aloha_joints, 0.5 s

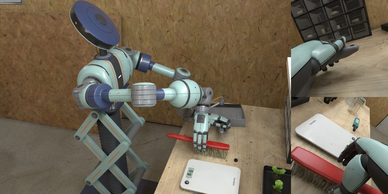R joints 109 17 -120 83 -90 99 -29, 594 -175 959, 7 0 -100, 0 -100 0, 59, tips 15 10 125, 21 84 126, 4 84 125, -12 85 122. L joints 67 17 -86 96 1 -82 106, 644 -23 902, 51 -18 -84, -84 -30 -44, 0, tips 65 -96 80, 23 -80 105, 5 -84 111, -13 -79 106. Torso joints 374. Camera 763 -1184 1808, -34 79 -51, 93 35 -8
[1.171, 0.289, -1.498, 1.684, 0.023, -1.437, 1.852, 0.00, 0.065, -0.096, 0.080, 0.023, -0.080, 0.105, 0.005, -0.084, 0.111, -0.013, -0.079, 0.106, 1.911, 0.302, -2.102, 1.455, -1.572, 1.726, -0.509, 0.62, 0.015, 0.010, 0.125, 0.021, 0.084, 0.126, 0.004, 0.084, 0.125, -0.012, 0.085, 0.122, 0.374]

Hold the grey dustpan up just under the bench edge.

[1.165, 0.288, -1.495, 1.687, 0.019, -1.441, 1.851, 0.00, 0.065, -0.096, 0.080, 0.023, -0.080, 0.105, 0.005, -0.084, 0.111, -0.013, -0.079, 0.107, 1.910, 0.301, -2.102, 1.453, -1.572, 1.726, -0.510, 0.62, 0.015, 0.010, 0.125, 0.021, 0.085, 0.126, 0.004, 0.084, 0.125, -0.012, 0.085, 0.122, 0.374]
